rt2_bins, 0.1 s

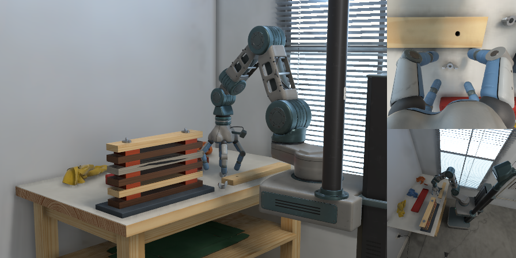R 508 -134 883, 0 0 -100, 77 64 0, 93, tips 0 -51 158, 60 0 156, 0 61 155, -51 0 158. Base. Camera -646 1482 1337, 62 -77 -16, -78 -62 0

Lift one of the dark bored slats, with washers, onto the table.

0 128 136 145 128 128 128 94 128 128 128 127 128 129 128 127 128 128 128 128 128 128 128
